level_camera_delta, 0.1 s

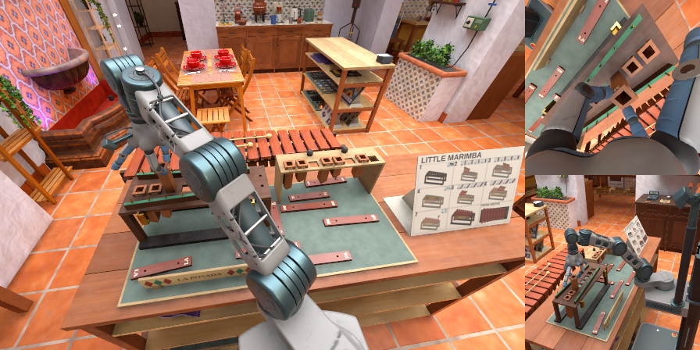R -290 419 483, -1 100 1, -14 -1 99, 33, tips 0 -12 158, 126 0 136, 0 40 158, -126 0 136. Base. Head -8 43. Camera 723, 0 68 73, 100 0 0

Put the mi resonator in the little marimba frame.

R501538500499500499485t500507497i500500500m500489497r500500500 B500500500
